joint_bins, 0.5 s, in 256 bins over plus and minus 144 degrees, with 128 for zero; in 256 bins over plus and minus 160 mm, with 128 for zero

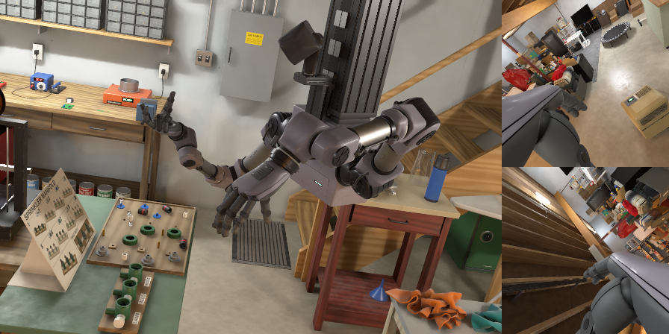R joints 4 33 126 -8 5 -137, 483 -311 666, 22 21 95, 90 33 -28, 96, tips 15 -12 123, 26 105 124, 5 106 125, -11 40 66, -27 37 59. L joints -23 143 74 -26 44 166, 592 425 634, 0 0 -100, -100 0 0, 96, tips 15 12 123, 26 -105 124, 5 -106 125, -16 -106 122, -40 -102 103. Torso joints 792. Base. Camera 1176 1268 1148, -53 -77 -36, -85 51 16

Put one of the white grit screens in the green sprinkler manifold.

121 123 124 150 102 160 255 128 128 128 128 128 128 128 128 128 128 128 128 128 128 128 128 128 128 128 128 128 255 128 128 128 128 128 128 128 128 128 128 128 128 128 128 128 128 128 128 128
